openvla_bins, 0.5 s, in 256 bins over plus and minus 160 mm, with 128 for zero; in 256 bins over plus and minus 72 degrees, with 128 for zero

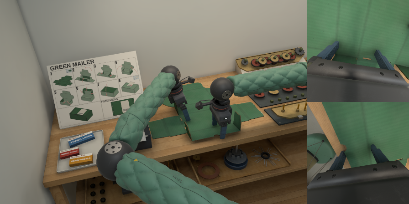R 276 116 1170, 8 79 60, -19 -58 79, 76. L 145 43 1301, 35 76 55, 18 53 -83, 109. Base. Camera 777, -10 -83 -55

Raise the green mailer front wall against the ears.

120 91 130 125 128 128 176 128 128 128 128 128 128 254 128 128 128
